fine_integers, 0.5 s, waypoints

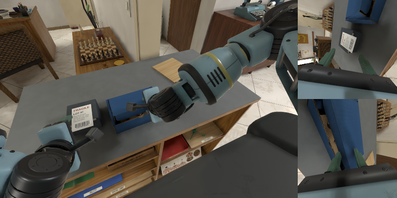R 483 -169 955, 68 -1 -74, 74 0 68, 40. L 435 95 1010, 81 -4 -58, -58 3 -81, 74. Base. Head -24 47. Camera 159 -32 1367, 62 -28 -73, -41 -91 0
48342,-16915,95487,17888,17794,6897,4041,43500,9453,101032,-16113,17006,-8671,7376,0,0,0,-4199,8201

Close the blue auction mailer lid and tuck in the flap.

48145,-17053,95467,19381,19707,6076,4279,43526,9410,100999,-16119,17007,-8657,7376,-1,2,-1,-4192,8203
